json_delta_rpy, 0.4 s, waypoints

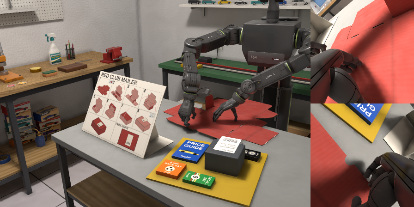R 635 -183 29, -34 1 -94, 94 -2 -34, 23, tips 13 13 91, 14 62 90, 5 36 62, -8 34 56, -18 32 50. L 485 -71 13, 1 -2 -100, -41 91 -2, 81, tips 14 8 103, 18 -89 104, 2 -95 105, -10 -90 102, -24 -88 86. Base. Camera 1831 448 645, -77 -53 -36, -56 83 -4

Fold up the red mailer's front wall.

{"right": {"position": {"x": -2.0, "y": 0.6, "z": -1.4}, "rotation": {"roll": 0.0, "pitch": 0.2, "yaw": 0.3}, "grip": 0.31, "thumb": {"thumb_x": 0.8, "thumb_y": -0.4, "thumb_z": -0.7}, "index": {"index_x": -0.6, "index_y": 3.0, "index_z": 1.7}, "middle": {"middle_x": 0.0, "middle_y": 0.0, "middle_z": 0.5}, "ring": {"ring_x": 0.0, "ring_y": 0.1, "ring_z": 0.3}, "little": {"little_x": 0.2, "little_y": 0.0, "little_z": 0.0}}, "left": {"position": {"x": -0.9, "y": 1.9, "z": -12.1}, "rotation": {"roll": 1.0, "pitch": 0.6, "yaw": -0.1}, "thumb": {"thumb_x": -5.0, "thumb_y": -2.4, "thumb_z": 0.0}, "index": {"index_x": 0.1, "index_y": 0.0, "index_z": 0.0}, "middle": {"middle_x": -1.2, "middle_y": -2.4, "middle_z": 0.2}, "ring": {"ring_x": 0.0, "ring_y": 0.1, "ring_z": 0.0}}, "base": {"forward": 0.1, "left": -0.1, "turn_left": 0.0}}
